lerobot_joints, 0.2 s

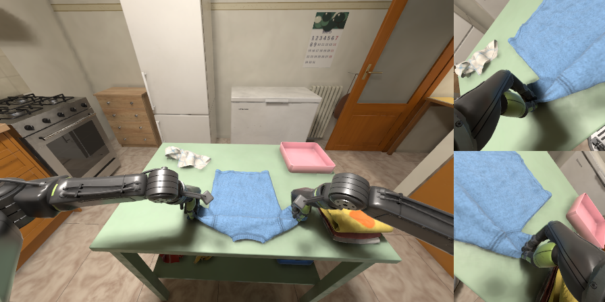R joints 61 66 -66 129 59 -76 47, 403 -232 831, -16 -5 -99, 96 23 -16, 0, tips 17 40 125, 23 51 126, 8 52 126, -12 47 121, -28 49 109. L joints 84 47 -92 127 58 -78 70, 406 126 829, -17 4 -98, -96 22 18, 0, tips 16 -37 125, 22 -51 126, 7 -50 126, -13 -47 122, -28 -49 109. Torso joints 323. Base. Camera 109 2 1308, 81 2 -58, 2 -100 0
{"right_j1.pos": 61.1, "right_j2.pos": 66.4, "right_j3.pos": -65.6, "right_j4.pos": 128.6, "right_j5.pos": 59.4, "right_j6.pos": -76.0, "right_j7.pos": 47.0, "right_grip.pos": 0, "right_thumb_x.pos": 17.1, "right_thumb_y.pos": 39.9, "right_thumb_z.pos": 125.0, "right_index_x.pos": 22.6, "right_index_y.pos": 51.4, "right_index_z.pos": 126.0, "right_middle_x.pos": 8.4, "right_middle_y.pos": 52.1, "right_middle_z.pos": 125.9, "right_ring_x.pos": -12.3, "right_ring_y.pos": 46.8, "right_ring_z.pos": 121.2, "right_little_x.pos": -27.6, "right_little_y.pos": 49.1, "right_little_z.pos": 109.0, "left_j1.pos": 83.8, "left_j2.pos": 47.4, "left_j3.pos": -91.7, "left_j4.pos": 126.5, "left_j5.pos": 57.8, "left_j6.pos": -77.6, "left_j7.pos": 69.9, "left_grip.pos": 0, "left_thumb_x.pos": 16.2, "left_thumb_y.pos": -37.5, "left_thumb_z.pos": 125.3, "left_index_x.pos": 21.9, "left_index_y.pos": -51.0, "left_index_z.pos": 125.9, "left_middle_x.pos": 7.3, "left_middle_y.pos": -50.1, "left_middle_z.pos": 125.8, "left_ring_x.pos": -12.5, "left_ring_y.pos": -46.9, "left_ring_z.pos": 121.9, "left_little_x.pos": -27.6, "left_little_y.pos": -48.5, "left_little_z.pos": 109.2, "t1.pos": 323.0, "forward.pos": 0.0, "left.pos": 0.0, "turn_left.pos": 0.0}

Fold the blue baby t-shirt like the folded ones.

{"right_j1.pos": 61.2, "right_j2.pos": 66.3, "right_j3.pos": -65.5, "right_j4.pos": 128.4, "right_j5.pos": 59.6, "right_j6.pos": -76.1, "right_j7.pos": 46.8, "right_grip.pos": 0, "right_thumb_x.pos": 17.6, "right_thumb_y.pos": 56.4, "right_thumb_z.pos": 116.0, "right_index_x.pos": 20.6, "right_index_y.pos": 45.9, "right_index_z.pos": 122.0, "right_middle_x.pos": 4.9, "right_middle_y.pos": 51.6, "right_middle_z.pos": 123.4, "right_ring_x.pos": -13.3, "right_ring_y.pos": 57.3, "right_ring_z.pos": 122.2, "right_little_x.pos": -29.1, "right_little_y.pos": 58.6, "right_little_z.pos": 110.0, "left_j1.pos": 83.8, "left_j2.pos": 47.5, "left_j3.pos": -91.6, "left_j4.pos": 126.6, "left_j5.pos": 57.9, "left_j6.pos": -77.6, "left_j7.pos": 69.8, "left_grip.pos": 0, "left_thumb_x.pos": 17.7, "left_thumb_y.pos": -56.0, "left_thumb_z.pos": 115.3, "left_index_x.pos": 20.4, "left_index_y.pos": -46.0, "left_index_z.pos": 121.9, "left_middle_x.pos": 4.8, "left_middle_y.pos": -51.1, "left_middle_z.pos": 122.8, "left_ring_x.pos": -13.0, "left_ring_y.pos": -56.4, "left_ring_z.pos": 122.9, "left_little_x.pos": -29.5, "left_little_y.pos": -59.1, "left_little_z.pos": 110.2, "t1.pos": 323.0, "forward.pos": 0.0, "left.pos": 0.0, "turn_left.pos": 0.0}
